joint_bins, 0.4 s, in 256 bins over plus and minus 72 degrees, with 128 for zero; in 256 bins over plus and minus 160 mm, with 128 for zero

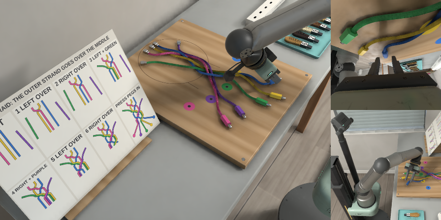R joints -151 -32 -109 105 -40 109 -10, 401 57 36, -31 -59 -75, 88 -47 0, 34. Torso joints 315. Camera 184 870 751, 41 -52 -75, -79 -61 0

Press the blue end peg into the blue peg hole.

126 125 126 130 126 126 132 78 128
